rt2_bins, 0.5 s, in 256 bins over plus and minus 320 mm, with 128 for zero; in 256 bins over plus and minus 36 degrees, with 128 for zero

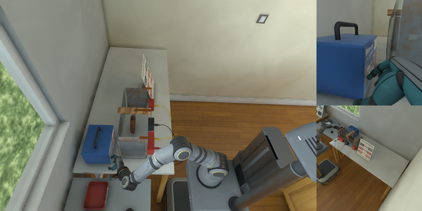R 632 -55 877, 70 -22 -68, -14 -98 17, 29, tips 12 11 104, 13 68 106, 6 37 62. Base. Camera 429 379 1906, -6 -65 -76, -100 1 7

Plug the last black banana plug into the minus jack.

0 139 130 129 128 128 127 162 128 128 128 128 128 128 128 128 128 128 128 128
